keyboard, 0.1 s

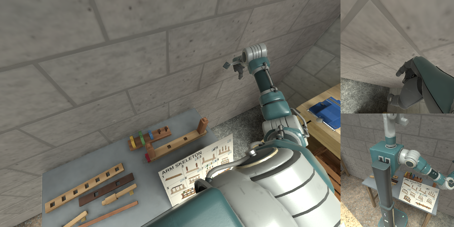R 376 516 614, 34 94 4, -11 0 99, 30, tips 15 15 124, 15 78 126, 7 43 74, -10 40 66, -21 39 60. Base. Head -27 56. Camera 866, 0 83 56, 100 0 0

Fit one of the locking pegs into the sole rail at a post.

> a9 r9 s5 x2 thumb 0 2 0 index 0 -3 1
